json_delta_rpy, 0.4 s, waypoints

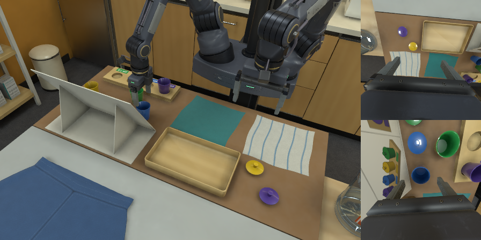R 435 -322 116, 0 0 -100, -100 -1 0, 86. L 531 130 329, 0 0 -100, 0 -100 0, 110. Base. Camera 1170 180 822, -66 -30 -69, -43 90 3

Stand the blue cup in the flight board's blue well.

{"right": {"position": {"x": -0.1, "y": -0.8, "z": -68.7}, "rotation": {"roll": 0.0, "pitch": 0.1, "yaw": 0.0}}, "left": {"position": {"x": 0.3, "y": -0.1, "z": -0.2}}, "base": {"forward": 0.1, "left": 0.1, "turn_left": 0.0}}
